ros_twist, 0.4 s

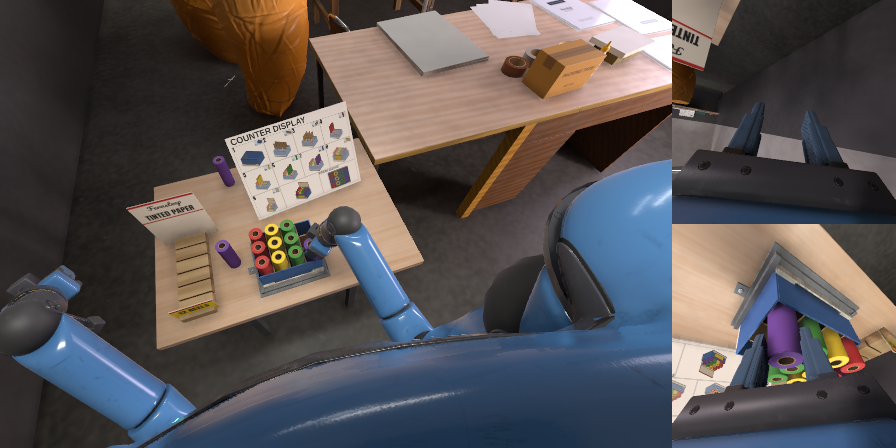R 461 -86 1005, 29 29 -91, -69 72 0, 40. L 475 458 1189, 68 41 -60, -52 86 0, 47. Base. Camera 94 -23 1755, 48 -17 -86, -34 -94 0

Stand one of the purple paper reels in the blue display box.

right_twist: {linear: {x: 0.000, y: 0.001, z: -0.043}, angular: {x: 0.01, y: 0.01, z: 0.00}}
right_gripper: {position: 0.001}
left_twist: {linear: {x: 0.000, y: 0.000, z: 0.000}, angular: {x: 0.00, y: 0.00, z: 0.00}}
left_gripper: {position: 0.047}
cmd_vel: {linear: {x: 0.000, y: 0.000}, angular: {z: 0.000}}
